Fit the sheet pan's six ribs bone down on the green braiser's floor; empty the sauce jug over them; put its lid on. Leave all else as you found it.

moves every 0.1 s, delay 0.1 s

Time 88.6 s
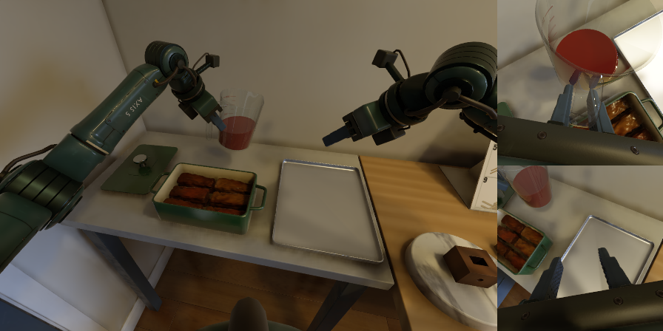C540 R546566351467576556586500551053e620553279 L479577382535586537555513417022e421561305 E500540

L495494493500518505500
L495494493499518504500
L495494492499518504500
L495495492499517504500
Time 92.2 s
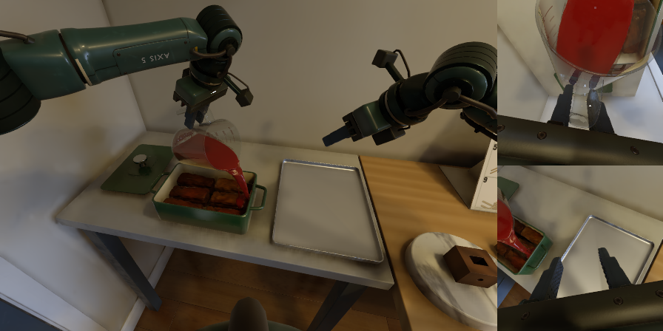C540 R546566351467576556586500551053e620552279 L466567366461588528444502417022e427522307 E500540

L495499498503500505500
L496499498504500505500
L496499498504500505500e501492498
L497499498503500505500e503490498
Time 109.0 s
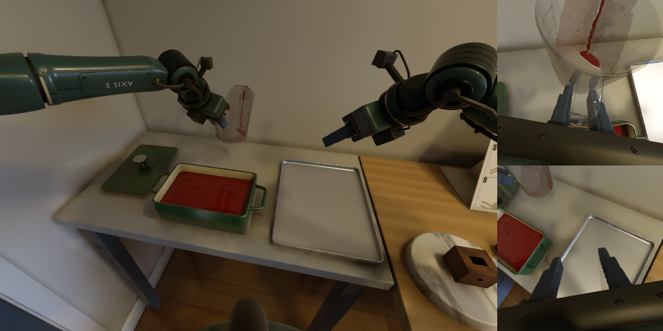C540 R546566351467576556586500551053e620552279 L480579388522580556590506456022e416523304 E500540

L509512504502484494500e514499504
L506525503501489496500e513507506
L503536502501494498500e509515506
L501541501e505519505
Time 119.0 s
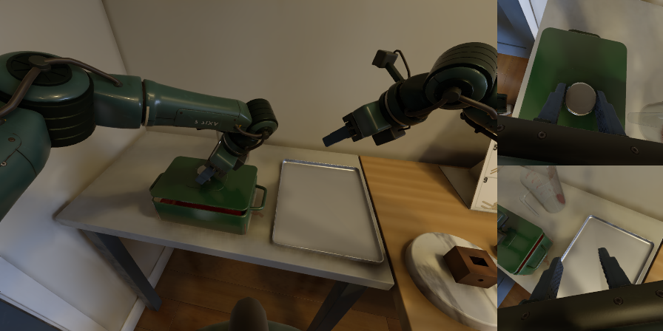C540 R546566351467576556586500551053e620552278 L471595352439578514523500597042e442527309 E500540

hold
L501494498
hold
hold
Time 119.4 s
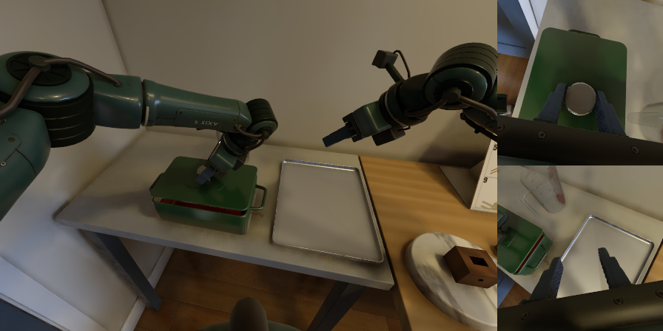C540 R546566351467576556586500551053e620552278 L470595352439578514523501597042e442527309 E500540

hold
L501495498499500500500
L502494498498500500500
L502494497497500500500
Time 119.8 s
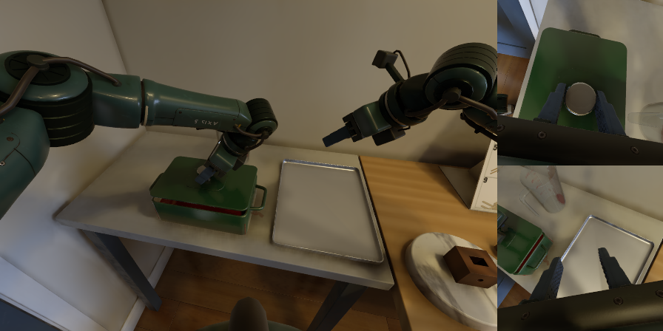C540 R546566351467576556586500551053e620552278 L470595352439578513523502597042e442527309 E500540

L502495497497501499500
L501495497497501499500
L501495498497500499500
L502497498
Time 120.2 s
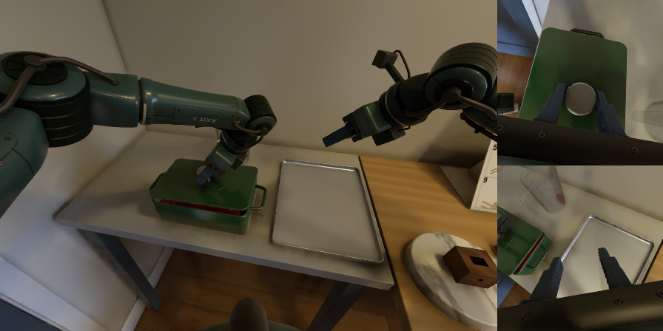C540 R546566351467576556586500551053e620552278 L471595351440580510524506597042e441527309 E500540

L502500498
L501501499
L501501500
L500499501
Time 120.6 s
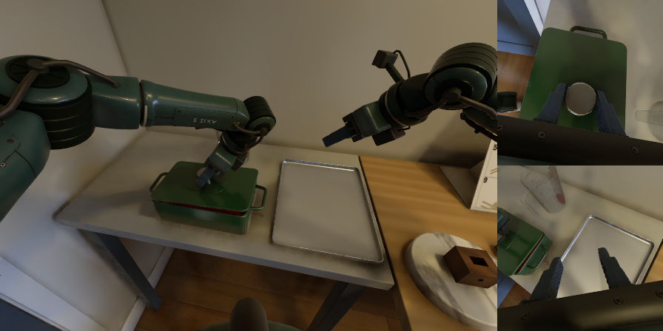C540 R546566351467576556586500551053e620552278 L471596351441580509524507597042e441528309 E500540

L499497502
L498496503501500501500
L498497503
L499498501502500501500
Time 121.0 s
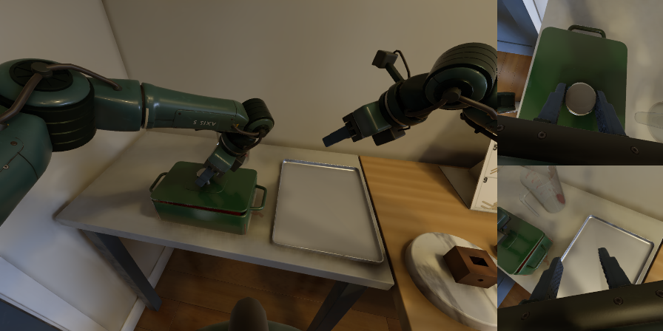C540 R546566351467576556586500551053e620552278 L470598352441580509524506597042e441529310 E500540

L501498499503500502500
L501499499504500502500
L501499499504500502500
L501500498
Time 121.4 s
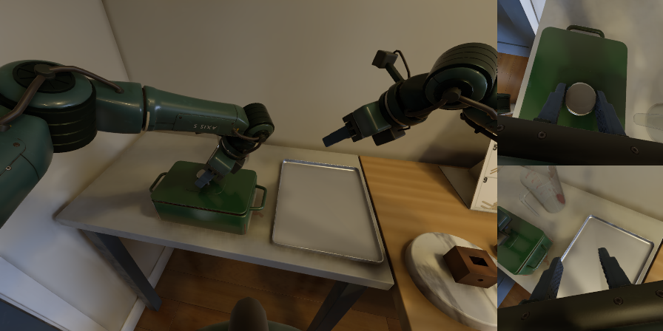C540 R546566351467576556586500551053e620552278 L470599352439578513524502597042e441529310 E500540

L502501498501500502500
L502502498
hold
hold
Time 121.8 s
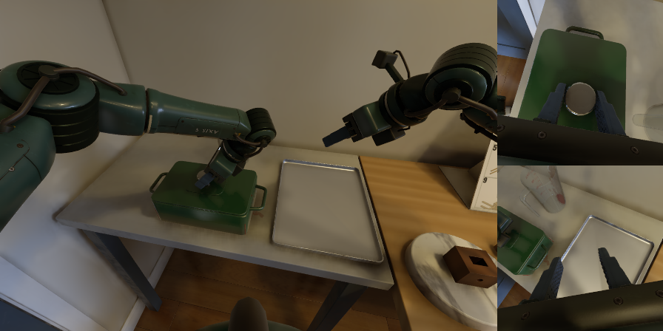C540 R546566351467576556586500551053e620552278 L470599352438577515524501597042e442530310 E500540

hold
hold
L501506498500500499520
hold
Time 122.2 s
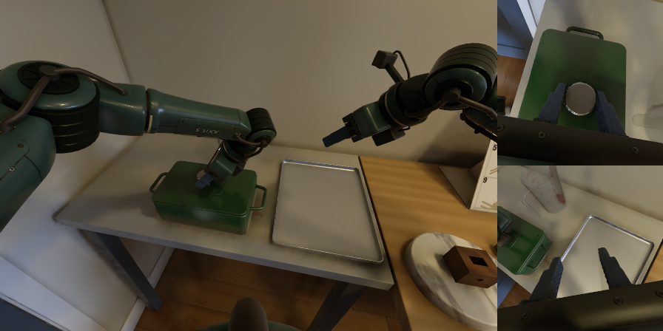C540 R546566351467576556586500551053e620552278 L470599352438577515524501597042e442530310 E500540

hold
hold
hold
hold
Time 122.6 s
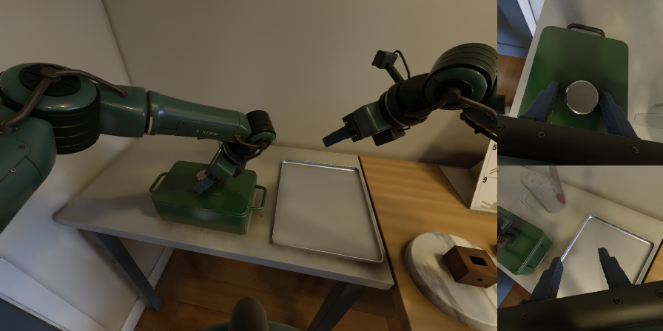C540 R546566351467576556586500551053e620552279 L470600352438577515524501597062e442530310 E500540

hold
hold
hold
hold
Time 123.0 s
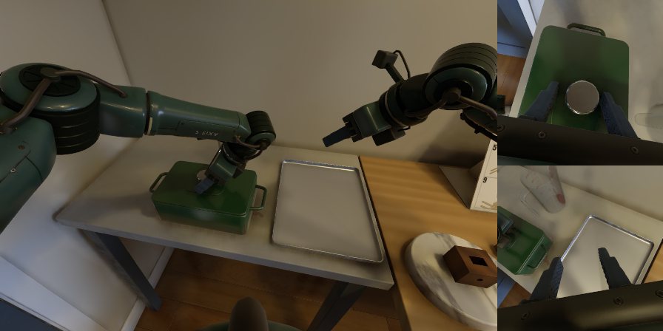C540 R546566351467576556586500551053e620552279 L470601352438577515524501597062e442530310 E500540

L500501500
hold
hold
L501490500
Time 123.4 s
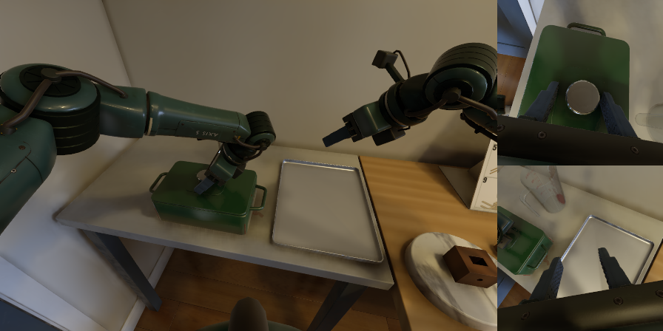C540 R546566351467576556586500551053e620552279 L470601352438577515524501597062e442530310 E500540

L503478500
L506464498
L509456497e504474494
L512456497e510468491
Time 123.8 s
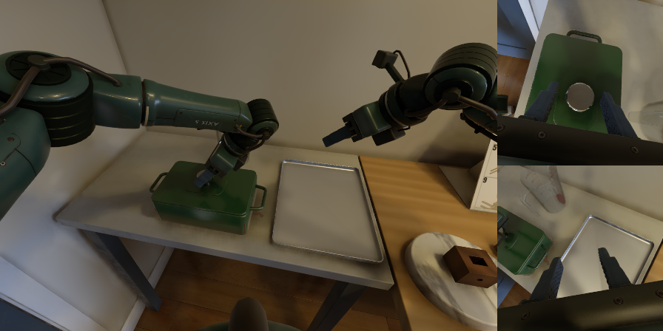C540 R546566351467576556586500551053e620552279 L472589351438577515524501597062e443522309 E500540

L514461496e515468489
L511471497500500500500e514473489
L507481498e509484493
L503491500e504494497
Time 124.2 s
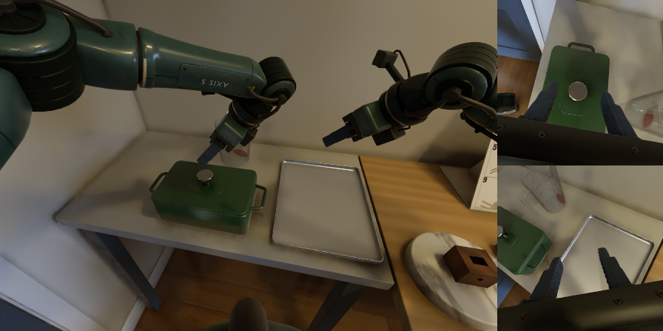C540 R546566351467576556586500551053e620552279 L476574350438577515524500597062e448511305 E500540

hold
hold
hold
hold
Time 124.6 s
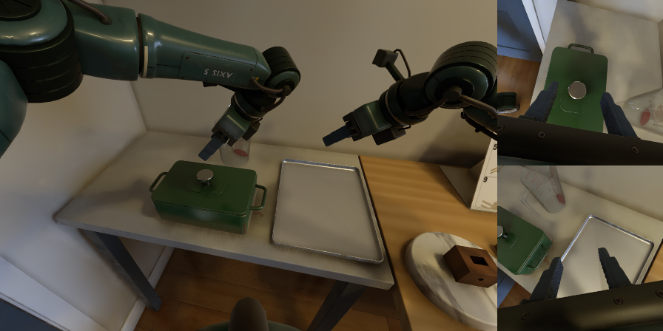C540 R546565351467576556586500551053e620552279 L477573350438577515524501597062e448511304 E500540

hold
hold
hold
hold
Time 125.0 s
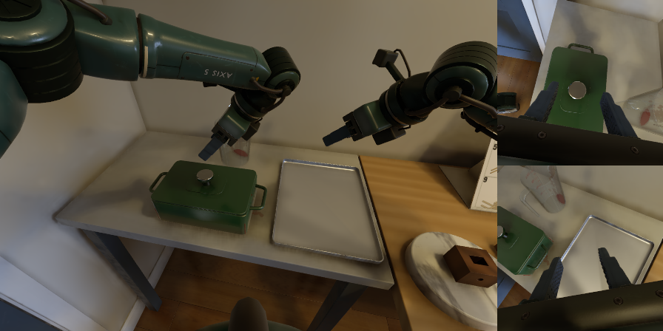C540 R546565351467576556586500551053e620552279 L477573350438577515524501597062e448511304 E500540

hold
hold
hold
hold
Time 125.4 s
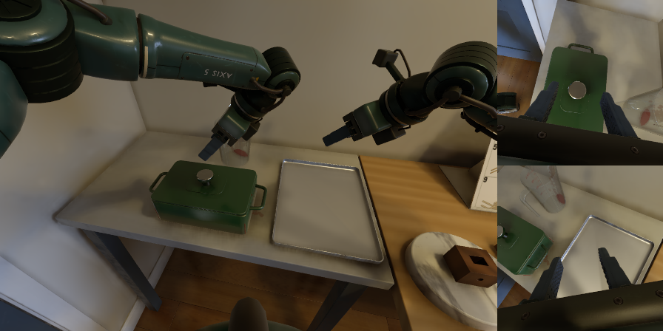C540 R546565351467576556586500551053e620552279 L477573350438577515524501597062e448511304 E500540

hold
hold
hold
hold
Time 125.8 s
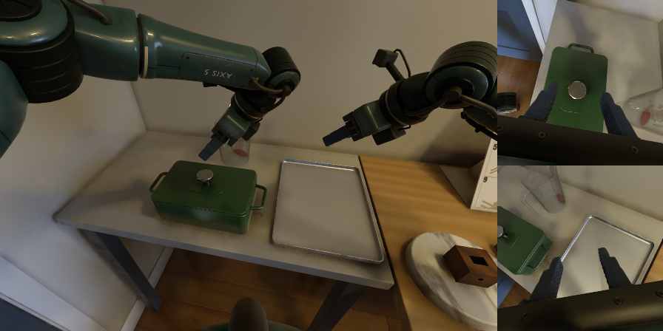C540 R546565351467576556586500551053e620552279 L477573350438577515524501597062e448511304 E500540

done
